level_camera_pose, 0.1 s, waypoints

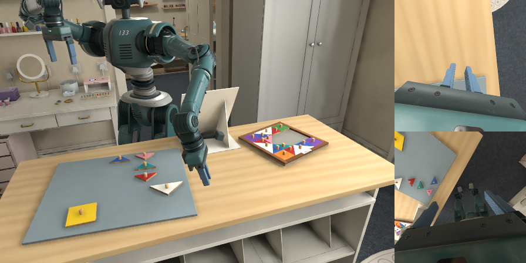R -518 208 1068, 0 100 0, -86 0 51, 110. L 11 541 738, 28 96 -4, -14 0 -99, 23. Base. Camera 613, -2 45 89, 100 4 0
R370552517500600500414500551110 L503635435528596496486500401023 B500500500

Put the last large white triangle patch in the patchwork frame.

L495636436529596498496500400023
